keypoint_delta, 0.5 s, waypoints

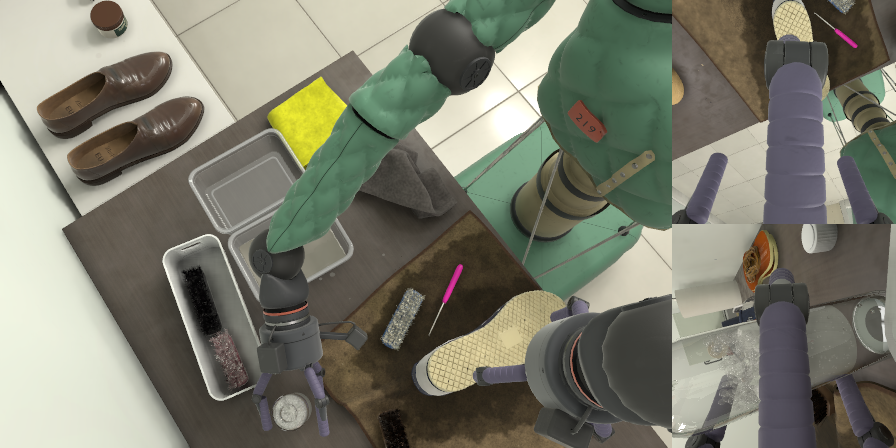R -42 881 -46, 15 39 -91, -55 80 25, 93. L 202 600 15, 0 100 0, -57 0 82, 102. Camera 1706, 0 96 27, 100 0 0

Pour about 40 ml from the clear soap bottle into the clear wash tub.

R494463540507491498496506501 L500500500500500500500500501
